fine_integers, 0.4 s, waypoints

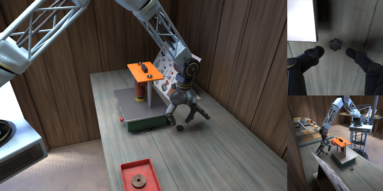R 731 -234 64, 0 0 -100, 86 -51 0, 49, tips 0 -37 176, 30 123 159, 0 35 179, -30 125 157. Camera 56 -635 663, 62 59 -52, 68 -73 -1
73143,-23432,6380,27246,15608,-81,4893,0,-3706,17570,3034,12282,15874,0,3517,17856,-3035,12481,15691

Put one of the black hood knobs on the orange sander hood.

73119,-23433,2702,27198,15587,-16,4886,0,-3767,17603,3034,12532,15630,0,3573,17846,-3034,12425,15682
